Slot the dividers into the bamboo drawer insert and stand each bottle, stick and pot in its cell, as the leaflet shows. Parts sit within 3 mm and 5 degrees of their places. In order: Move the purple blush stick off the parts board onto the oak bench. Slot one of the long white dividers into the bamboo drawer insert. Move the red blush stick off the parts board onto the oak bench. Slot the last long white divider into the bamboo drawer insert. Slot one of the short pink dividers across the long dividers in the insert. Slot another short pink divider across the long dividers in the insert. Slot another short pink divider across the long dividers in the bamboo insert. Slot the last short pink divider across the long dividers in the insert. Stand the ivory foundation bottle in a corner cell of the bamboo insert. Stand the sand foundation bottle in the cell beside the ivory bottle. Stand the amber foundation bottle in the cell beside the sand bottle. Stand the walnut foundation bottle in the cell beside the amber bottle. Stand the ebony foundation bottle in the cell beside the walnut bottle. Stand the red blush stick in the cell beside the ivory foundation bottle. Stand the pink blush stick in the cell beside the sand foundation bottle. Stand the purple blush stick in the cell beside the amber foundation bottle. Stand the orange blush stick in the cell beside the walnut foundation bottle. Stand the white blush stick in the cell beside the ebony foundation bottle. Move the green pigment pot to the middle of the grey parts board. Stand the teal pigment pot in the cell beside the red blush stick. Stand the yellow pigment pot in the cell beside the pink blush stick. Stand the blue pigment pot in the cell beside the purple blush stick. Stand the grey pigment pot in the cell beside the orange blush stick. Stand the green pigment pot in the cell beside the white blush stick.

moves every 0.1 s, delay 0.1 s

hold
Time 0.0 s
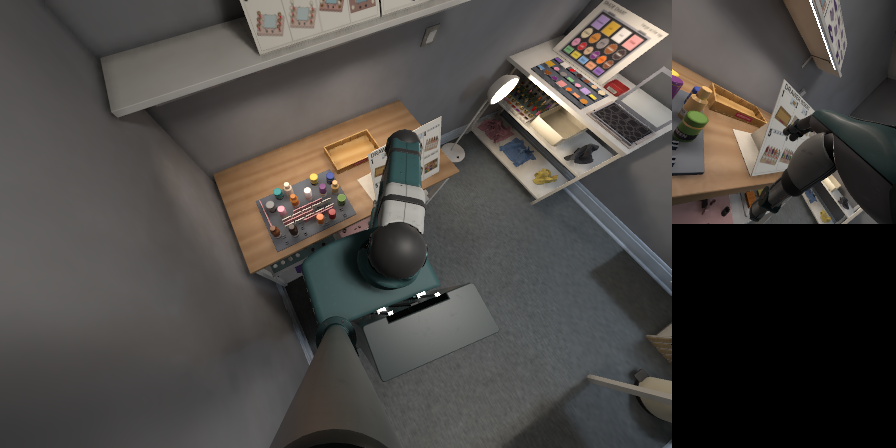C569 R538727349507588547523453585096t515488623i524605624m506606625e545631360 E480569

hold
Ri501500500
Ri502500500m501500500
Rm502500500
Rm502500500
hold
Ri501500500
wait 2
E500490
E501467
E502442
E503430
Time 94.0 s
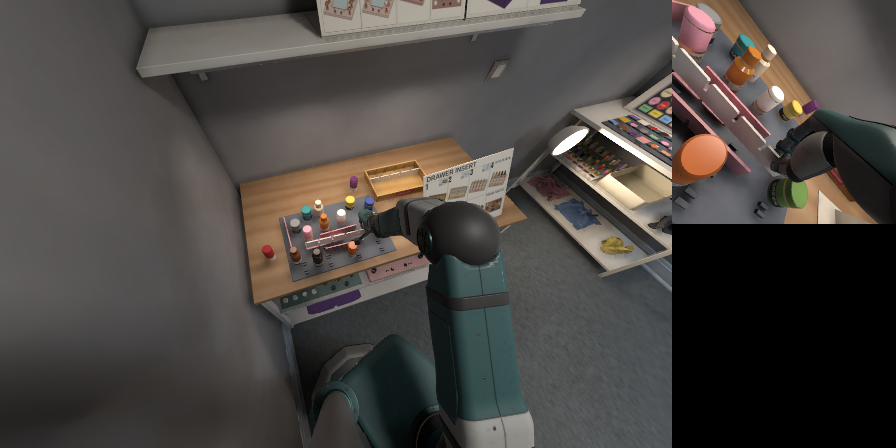C558 R527692366514599505469500595000t515540624i523554626m507553625e539568288 E553558

hold
hold
R499499500
hold
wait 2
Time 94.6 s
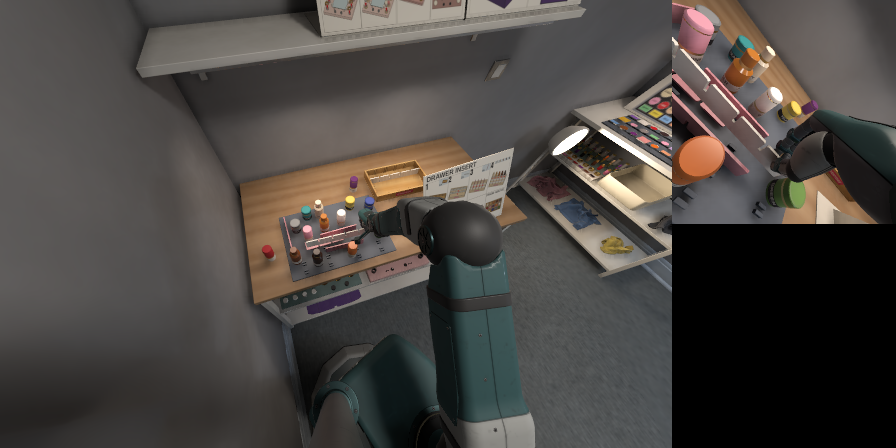C558 R527691366514599504469500595000t515540624i523554626m507553625e539567287 E553558

R501488499
R504476497
R514467490501503501500
R526465484501506501500
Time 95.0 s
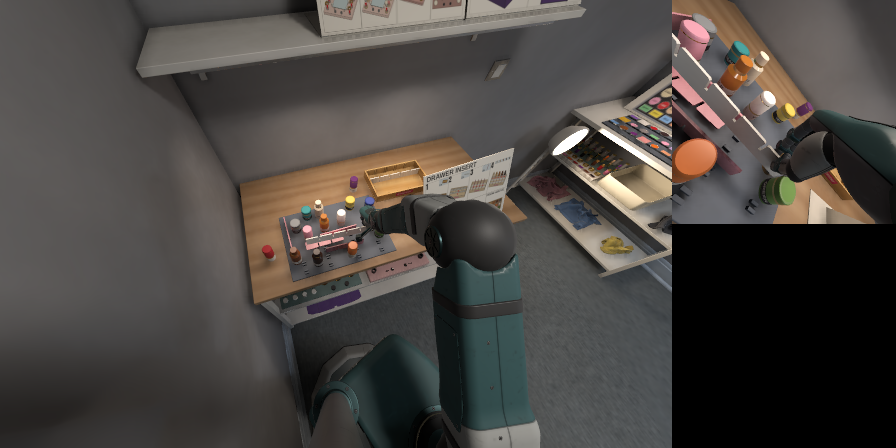C558 R529685365514599505470500595000t516540624i523554626m507553625e540563285 E553558

R536473479501508501500
R543484476501510502500
R546490474501511502500m498492496
R548491473502511501500
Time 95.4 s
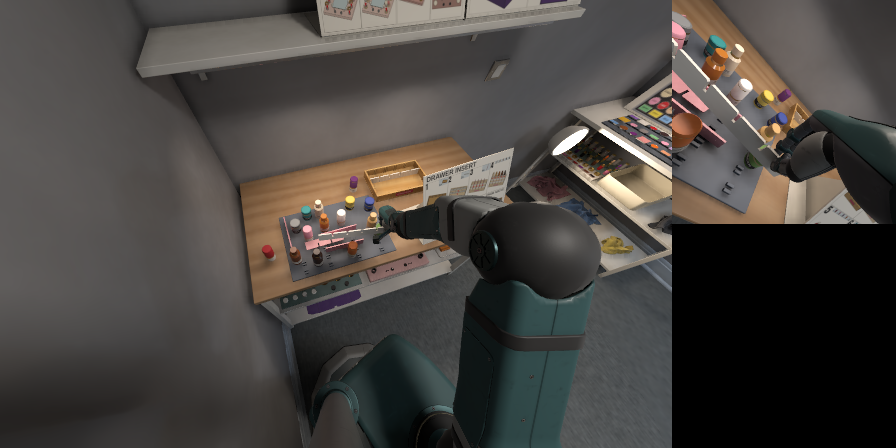C558 R545674356512599505483497599000t516540624i523554626m507553625e546552275 E553558

R548491473502512501500
R548492473502513501500
R548492474502513501500
R548492474501513501500
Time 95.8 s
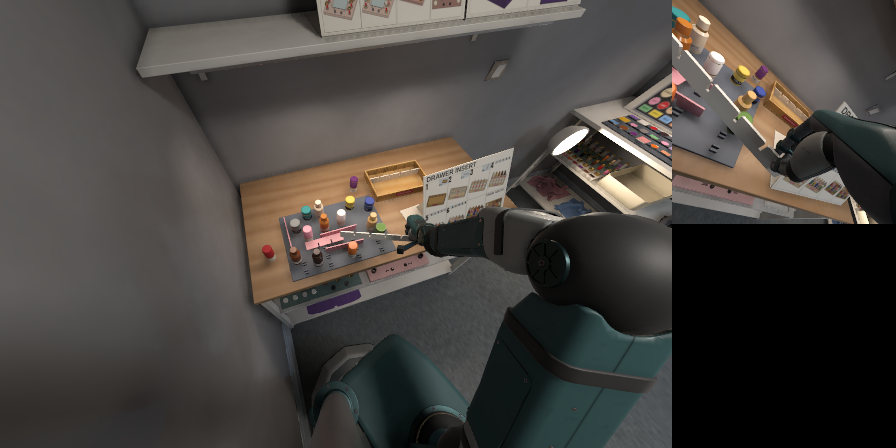C558 R565671345511599507501493600000t515540624i523554626m505553625e554546267 E553558

R548492473501513501500
R545492474502512500500
R536494480502510500500
R525496486501507500500t501516494i499491496
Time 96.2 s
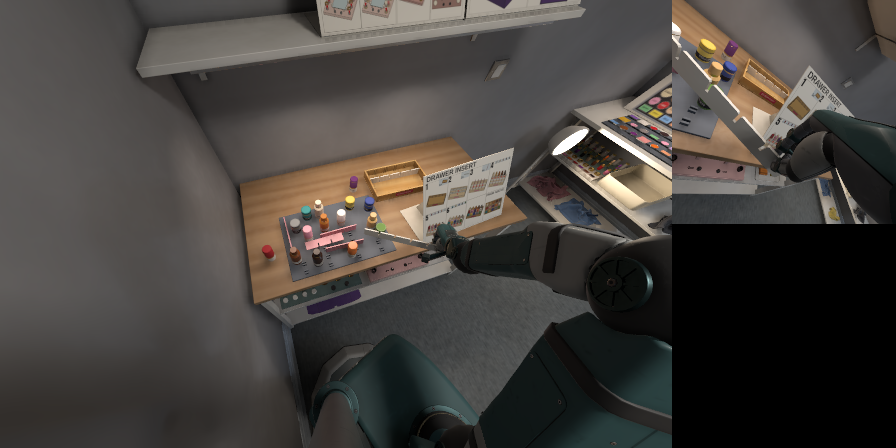C558 R583667334511599508520490597000t515540624i523554626m505553625e561542260 E553558

R514497494
R505499498500501500500
hold
hold
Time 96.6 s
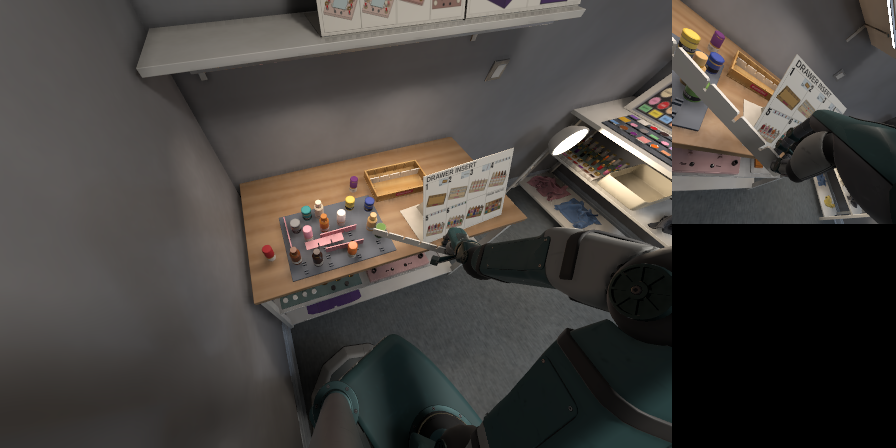C558 R588666332512599508525490596000t515540624i524554626m505553625e563541257 E553558

B501500502
B503500508
B507500518
B511500528
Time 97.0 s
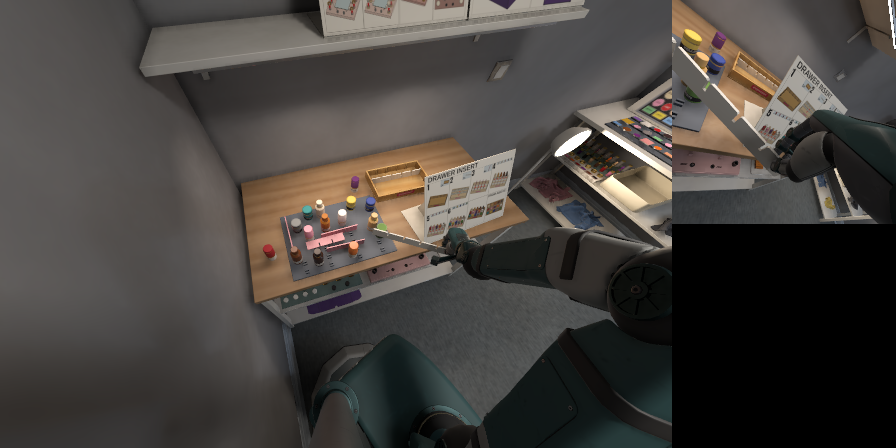C558 R588666332512599508525490596000t515540624i524554625m505553625e563541257 E553558

B515500537
B518501545
R499500500 B520501554
B523501560
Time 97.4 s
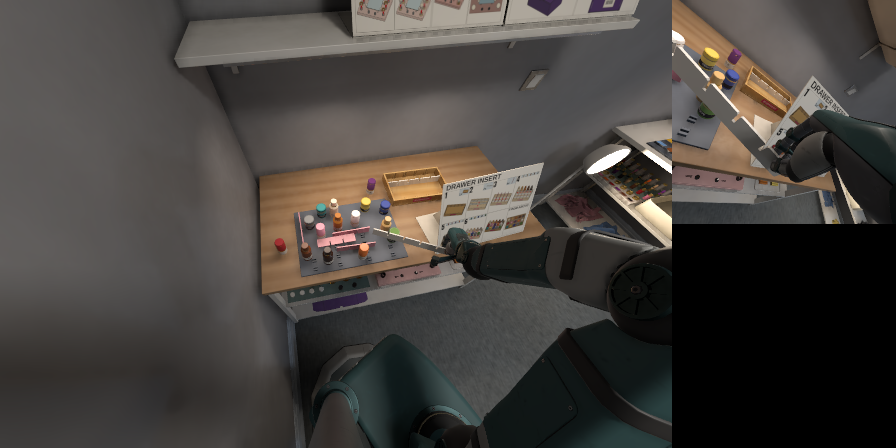C558 R588666332512599508525490596000t515540624i524554625m505553625e563541256 E553558

R499500501 B526502565
B528502570
B530502574
B531502577
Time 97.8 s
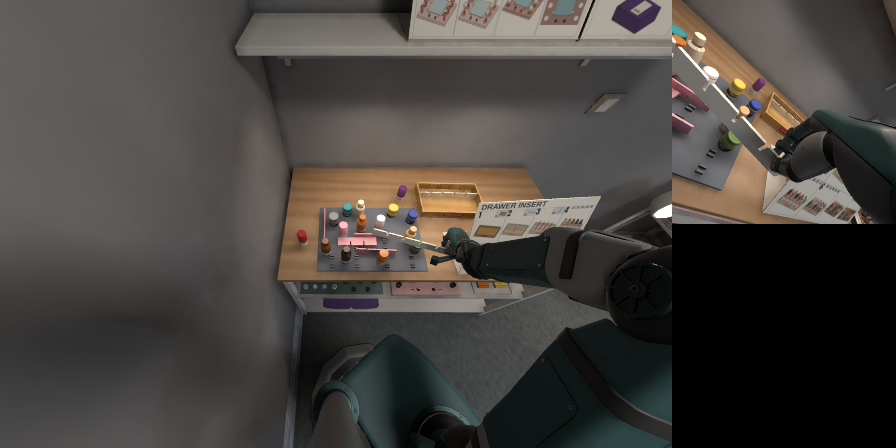C558 R588667332512599508525490596000t515540624i524554625m505553625e563541258 E553558

R499499500 B531502580
B531503581
B532503581
B532503578
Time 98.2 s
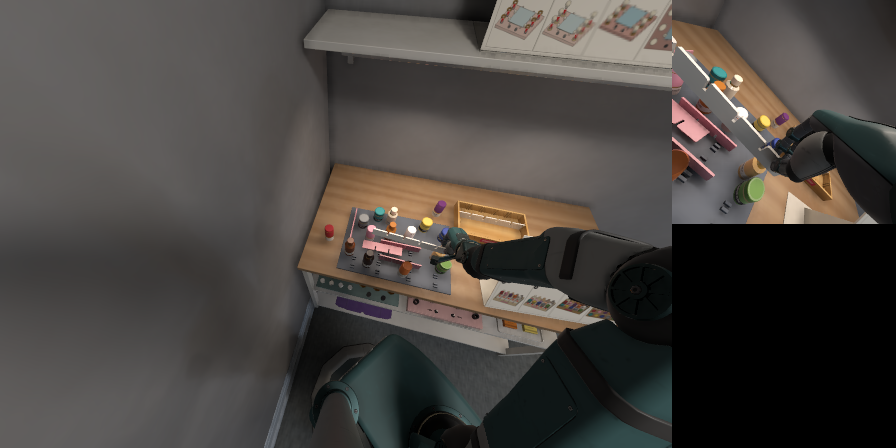C558 R588666332512599508525490596000t515540624i524554625m505553625e563541256 E553558

B530502575
R499500500t500516494m500491495 B528502572
B527502568
R499500500 B525502563
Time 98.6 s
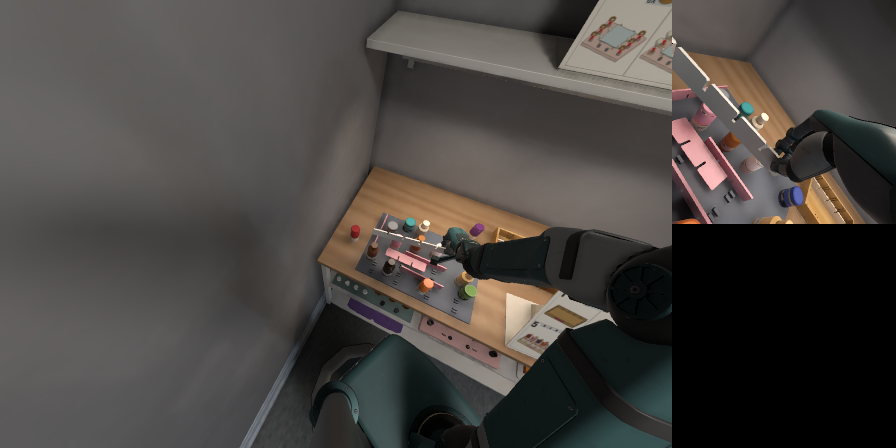C558 R588666332512599508525490596000t515540624i524554625m506553624e563541256 E553558

B523502556
B519501548
B516501540
B513501533
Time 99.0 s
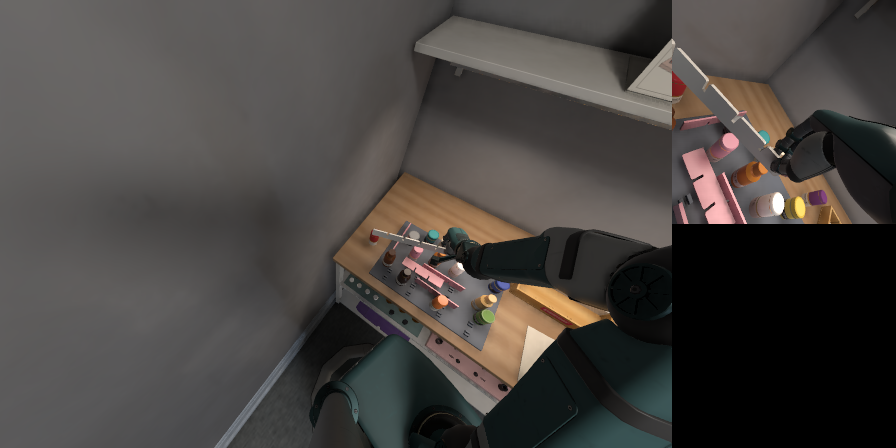C558 R588667332512599508525490596000t515539624i524553625m506553624e563541257 E553558

R500500499 B509501524
B505501514
R500499499
hold
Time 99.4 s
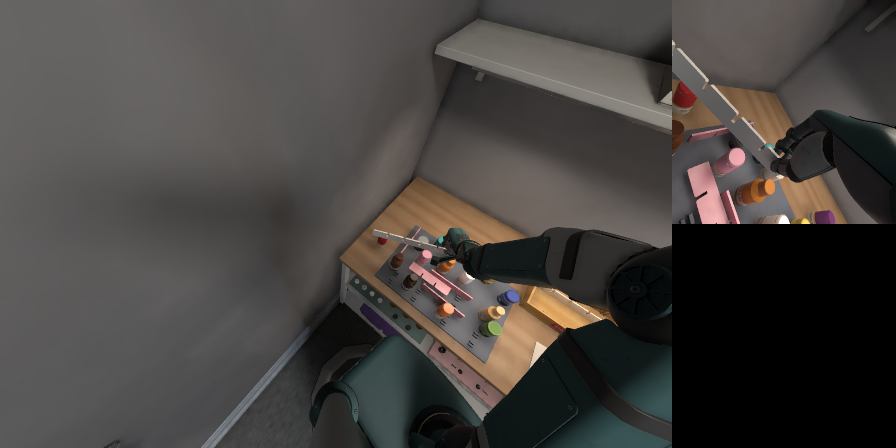C558 R588667331512599508525490596000t515539624i524553625m506553624e563541257 E553558

hold
hold
R500500500 B500500500 E497500
E482499
E455497
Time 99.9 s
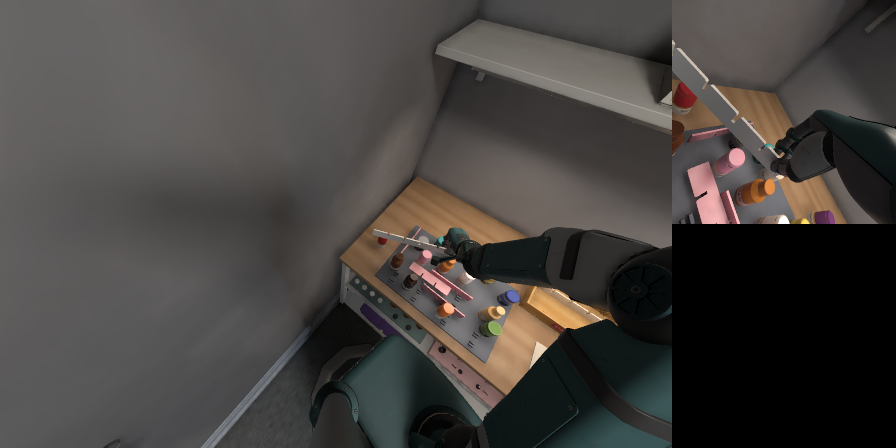C558 R588666332512599508524490596000t515539624i524553625m506553624e563541258 E553558

E422494
E391492
E368490
E355489
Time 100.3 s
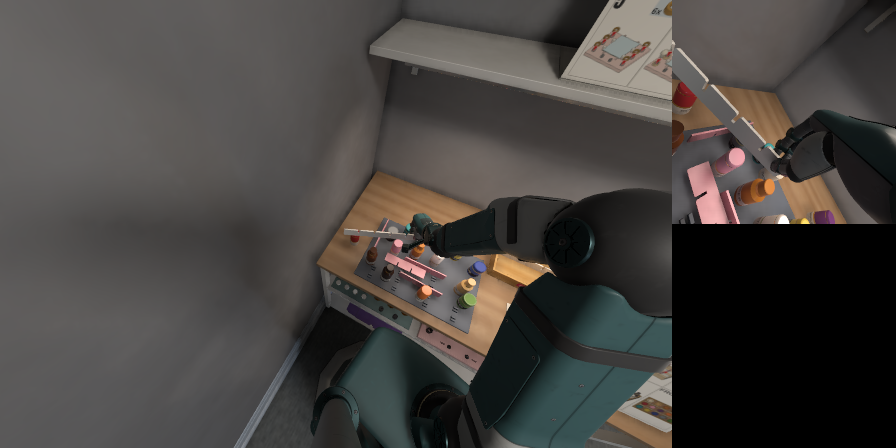C556 R558667352509599511497490599000t515539624i524553625m506553624e554541274 E537556

E355489
E367490
E390492
E422495
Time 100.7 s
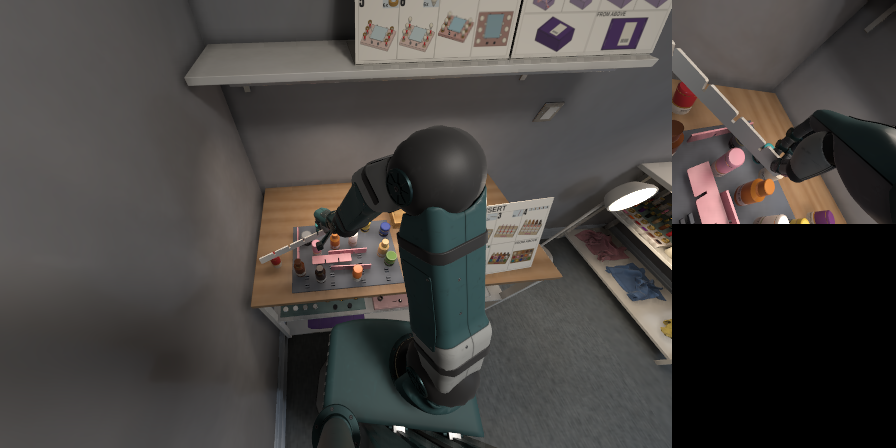C554 R477668364501599514440490580000t515539624i524553625m506553624e519542298 E501554

hold
hold
hold
hold
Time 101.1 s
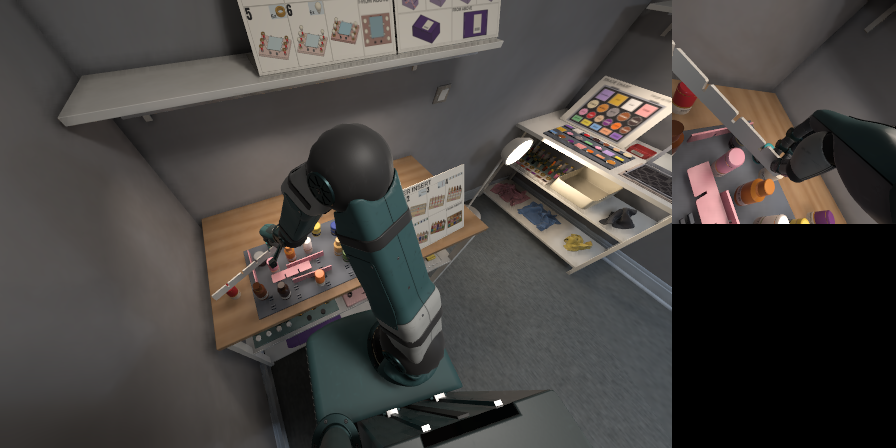C553 R443668354498599514421490561000t515539624i524553625m506553624e501542302 E486553

hold
hold
hold
R502501510500502500500
R504502522500504500500
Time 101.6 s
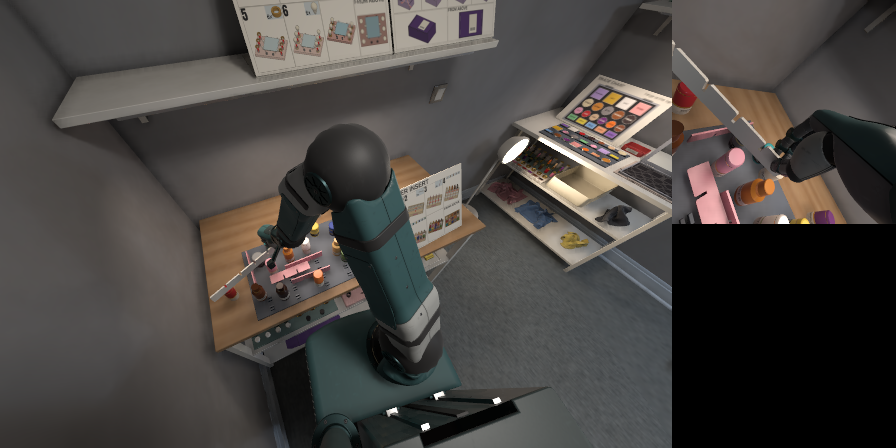C553 R442668354498599514421490561000t515539624i524553625m506553624e500542302 E486553

R505504535500506500500
R507505544499508499500
R508505549499508499500
R508505550500508500500
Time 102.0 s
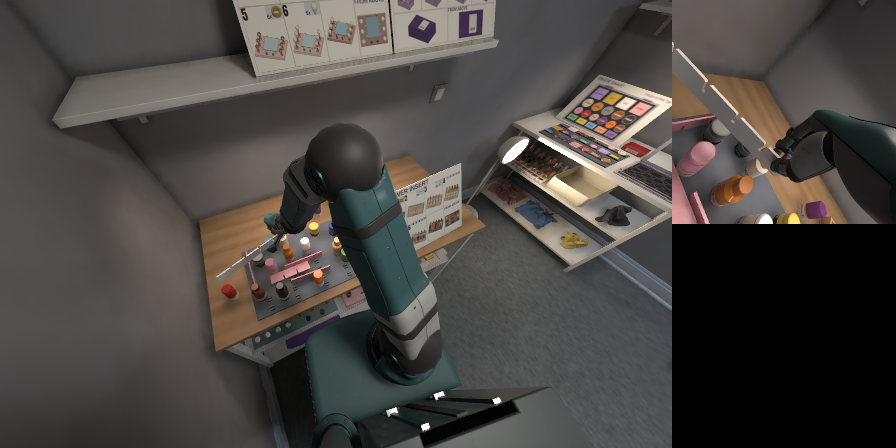C553 R445670370500599513428491568000t515539624i524553625m506553624e500546308 E486553

R509505550500507500500
R509505550500507500500
R509505550500506500500
R509506550500506500500
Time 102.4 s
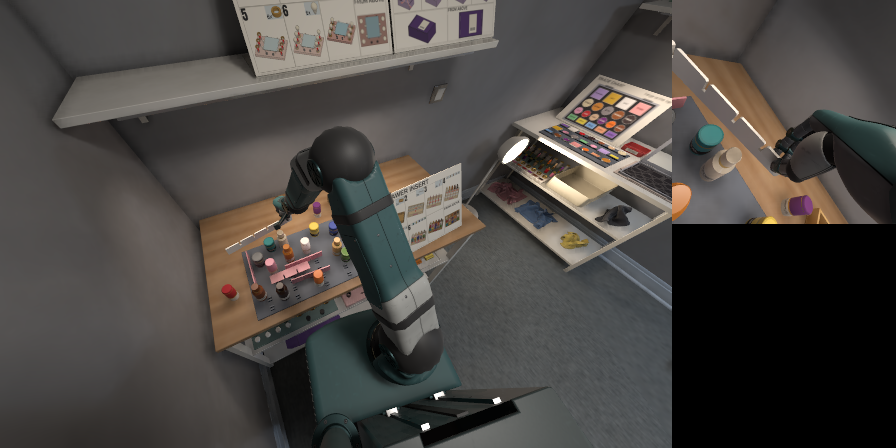C553 R448672392502599512436492576000t515539624i524553625m506553624e499552319 E486553

R509508549500506500500
R509513547500505500500
R507525539501504500500
R505536530501503500500
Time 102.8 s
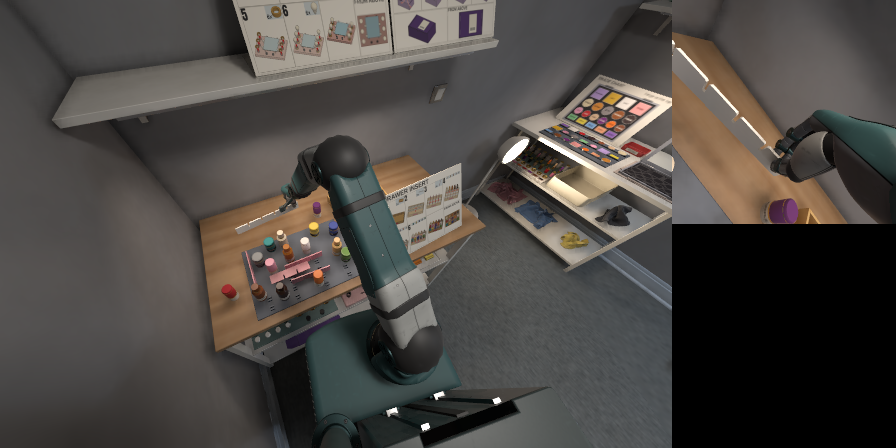C553 R452677413504599511442493581000t515539624i524553625m506553624e499562330 E486553

R503543517
R502544506
R501534500
R500521500
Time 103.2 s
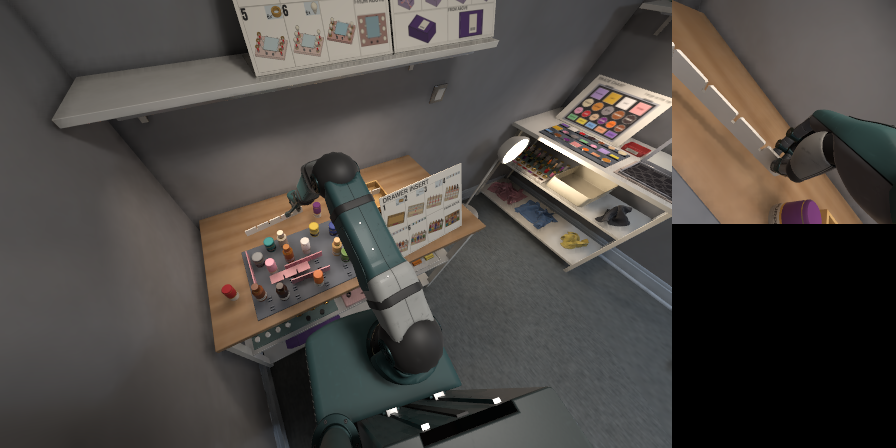C553 R453696419504599512444493582000t515539624i524553625m506553624e497577339 E486553

R500511499
R499505499t500517493
R499502499
hold
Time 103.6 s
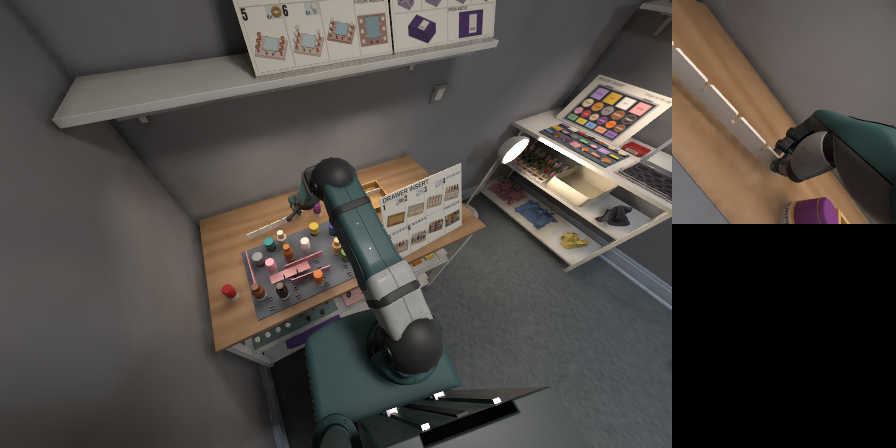C553 R453700419504599512444492582000t515539624i524553625m506553624e496582341 E486553

hold
R500507500499500500500
R500513500
R500513500499500500500
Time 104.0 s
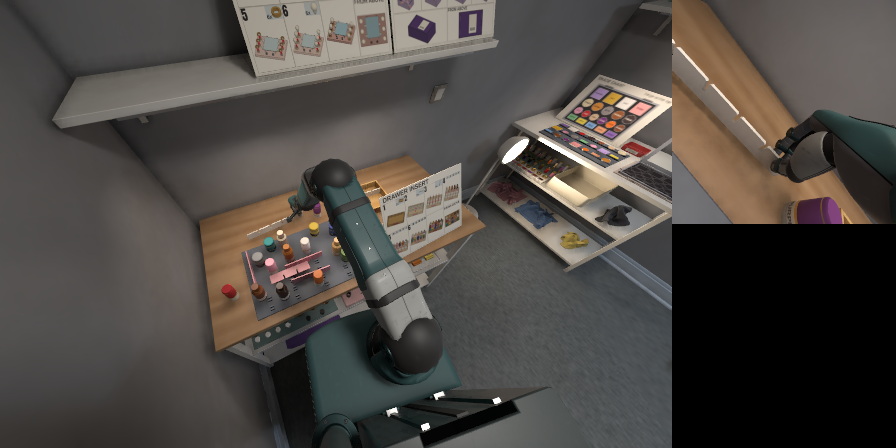C553 R453702419504599511444493582000t515539624i524553625m506553624e496583341 E486553

R500510499
R499505500
R499501500
hold
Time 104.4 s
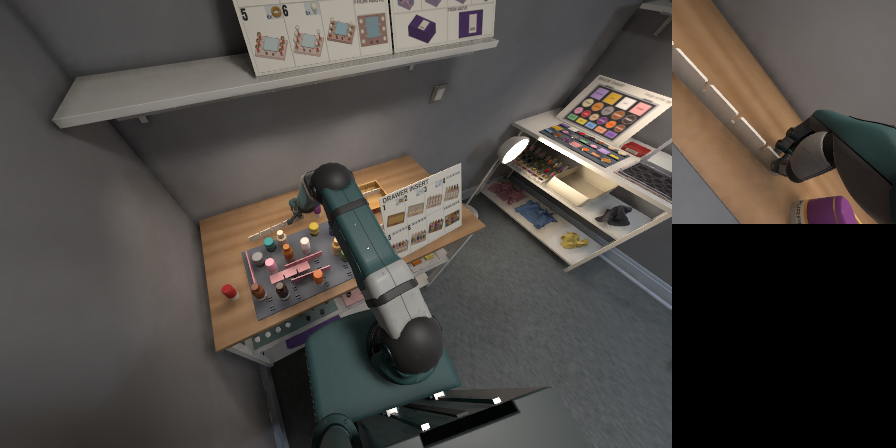C553 R453706419505599511444494582000t515539624i524553625m506553624e495586343 E486553

hold
Rt500513495i498494498m500494497
Rt500505499i499498499m500498499
Rt500499500i500501500m500501500
Rt500497500i500503500m500503500
Rt500495500i500505500m500505500
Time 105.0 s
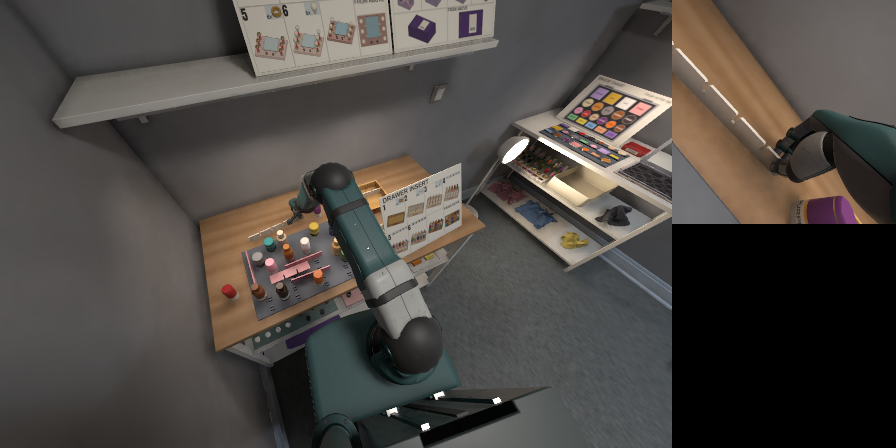C553 R453706419505599511444494582001t515538624i524554626m506554625e495586342 E486553

Rt500494500i500507500m500507501
Rt500496500i500505500
hold
hold
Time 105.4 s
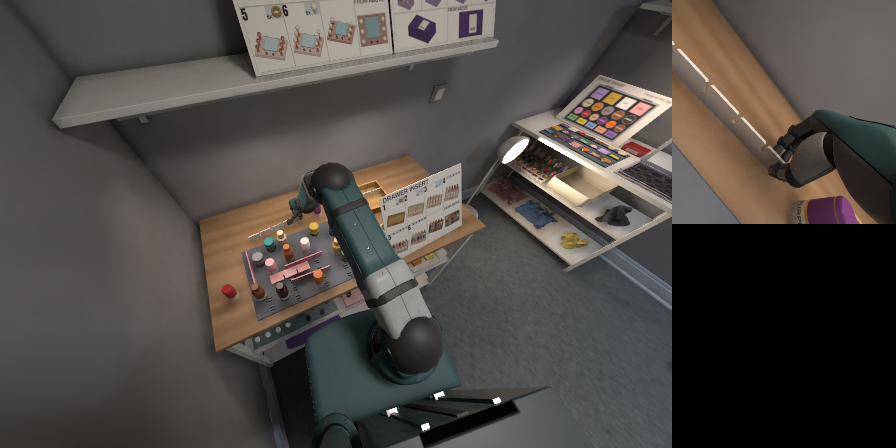C553 R453706419505599511444494582013t515533624i524561626m506560625e495586342 E486553

hold
R500498500
R500489500
R500479500
R500477500
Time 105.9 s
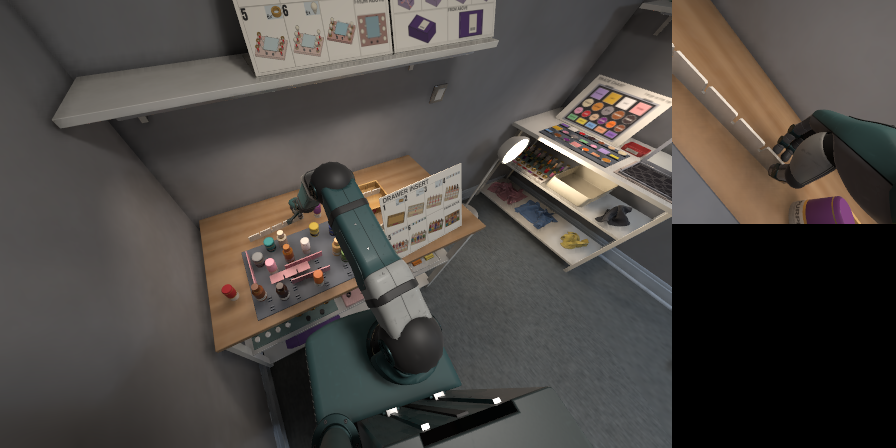C553 R453704419505599511444494582014t515532624i524562626m506561625e495585342 E486553

R501481500
R500488500
R500494500
hold
